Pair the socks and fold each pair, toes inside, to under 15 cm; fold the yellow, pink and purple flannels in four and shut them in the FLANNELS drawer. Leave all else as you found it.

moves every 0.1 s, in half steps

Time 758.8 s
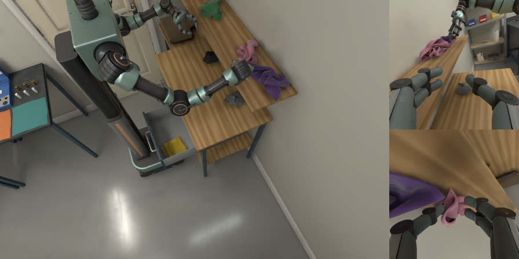C564 R549730453517568571405493529033t500475645i512524647m488524647e468721392 L483733530566517427427537442037t500528646i512473646m488473646e369736549

R498508516
R498510523
R498508523
R496508522
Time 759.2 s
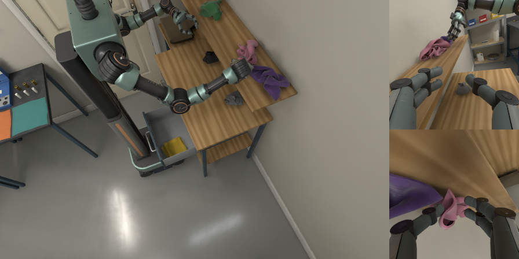C564 R549732457517568571405492530033t500475645i512524647m488524647e468721396 L483733530566517427427537442037t500528646i512473646m488473646e369736549

R497508520
R497508518
R500506517
R501504515
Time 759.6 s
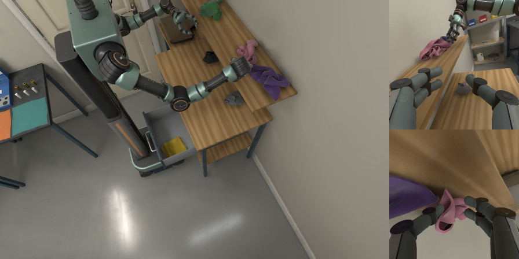C564 R549734462517568571405492530033t500475645i512524647m488524647e467722400 L483733530566517427427537442037t500528646i512473646m488473646e369736549

R501504515
R499506515
R499506515
R499504515
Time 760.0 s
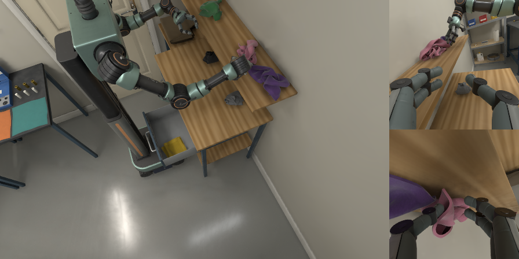C564 R550736465517568571405492530033t500475645i512524647m488524647e467722402 L483733530566517427427537442037t500528646i512473646m488473646e369736549

R501502513
R500502506
R499500502
hold
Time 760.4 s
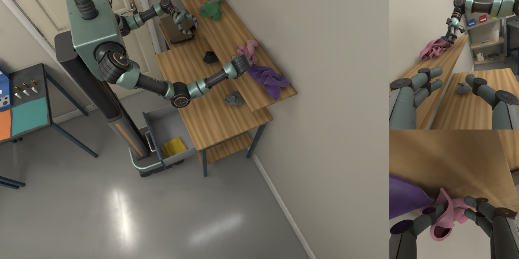C564 R550737467517568571405492530033t500475645i512524647m488524647e467721404 L483733530566517427427537442037t500528646i512473646m488473646e369736549

hold
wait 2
Rt500504500i500495500m500495500
hold
R498498499t500504500i500494500m500495500
